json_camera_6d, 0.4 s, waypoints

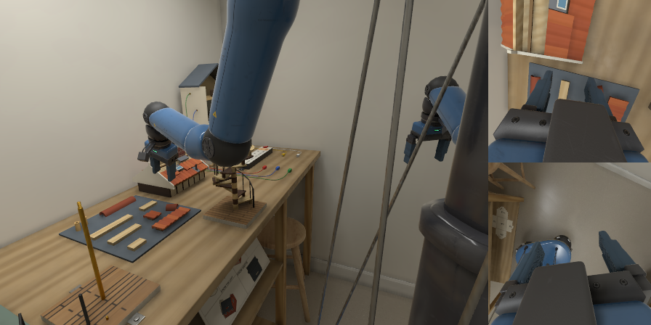R 588 -14 881, 8 88 46, 99 -10 2, 94. L -271 35 909, -11 77 63, 86 39 -32, 56. Base. Camera 1235, -4 -95 -31
{"right": {"position": [0.588, -0.014, 0.881], "rotation": [-0.065, -0.456, 0.888, 0.995, -0.101, 0.021], "gripper": 0.094}, "left": {"position": [-0.271, 0.035, 0.909], "rotation": [0.491, -0.513, 0.704, 0.864, 0.388, -0.320], "gripper": 0.056}, "base": [0.000, 0.000, 0.000]}

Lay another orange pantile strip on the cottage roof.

{"right": {"position": [0.587, -0.015, 0.881], "rotation": [-0.065, -0.456, 0.888, 0.995, -0.102, 0.020], "gripper": 0.094}, "left": {"position": [-0.283, 0.110, 0.818], "rotation": [0.406, -0.626, 0.666, 0.890, 0.107, -0.443], "gripper": 0.056}, "base": [0.000, 0.000, 0.001]}
